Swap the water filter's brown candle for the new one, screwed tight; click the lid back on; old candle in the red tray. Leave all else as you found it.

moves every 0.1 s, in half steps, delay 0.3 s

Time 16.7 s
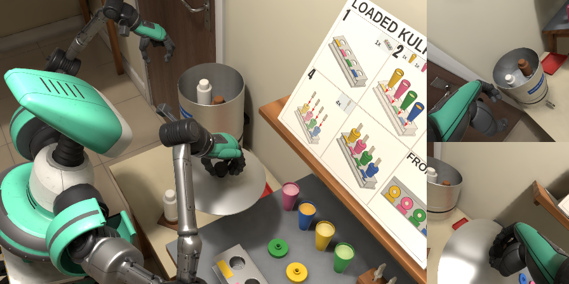C547 R500717428501600501583499556025t515526624i522566625m504567626r488561622l472563609e481717345 L452728554500600500402500479042t515482624i524425625m507425625r490460566l478461560e371740562

R555498395498516501500 L539500514500512500500
R553498395499514498500
R553498395499514498500 L505500503
R553498400500514500500
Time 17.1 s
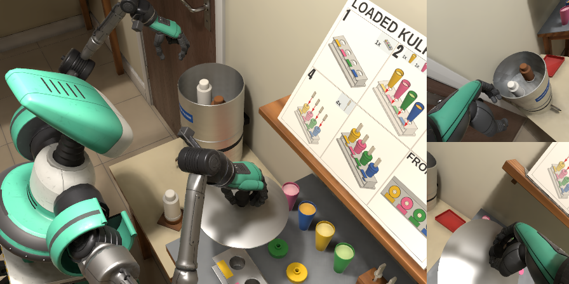C547 R512717407500600500589500546025t515526624i522566625m504567626r488561622l472563609e473725335 L463728557499600499400499491042t515482624i524425625m507425625r490460566l478461560e382741562

R548500407498514501500
R540498428498512501500
R528498451499508498500
R512498476499504498500
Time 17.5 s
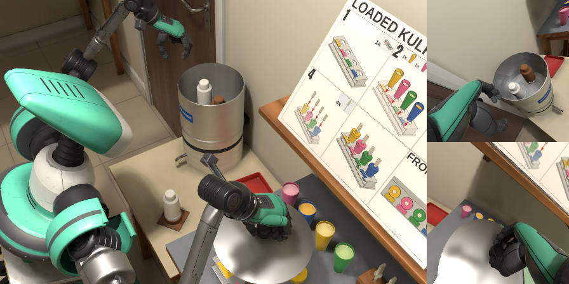C547 R523717386500600501593500537025t515526624i522566625m504567626r488561622l472563609e467730330 L465728558500600500400500492042t515482624i524425625m507425625r490460566l478461560e384741561

hold
hold
R501496502
hold
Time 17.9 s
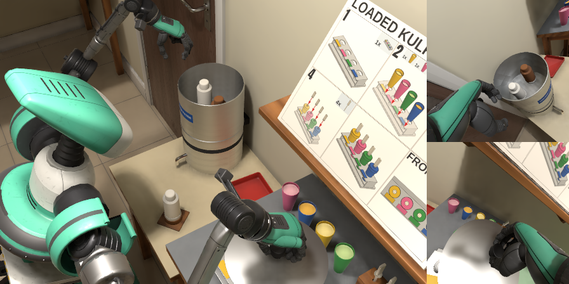C547 R528717377500600500594500533025t515526624i522565625m504567626r488561622l472563609e465731328 L465728558500600500400500492042t515482624i524425625m507425625r490460566l478461560e384741561

hold
R498498501t503526491i498485495 L511498488500512500500
Rt503523493i498487496m501489496 L526500476500526500500
Rt503521494 L546502458500544500500
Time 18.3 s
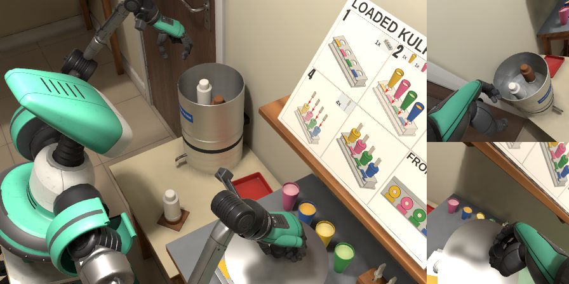C547 R528717377500600500594500533025t515526624i522566625m504567626r488561622l472563609e465731329 L465728558500600500400500492042t515482624i524425625m507425625r490460566l478461560e384741561

Rt502520494i499488497m501490496 L560504448500558500500e563498486
Rt501519494i500489497m501491496 L570504439499566498500
L573504436499570498500
L573504436499572498500
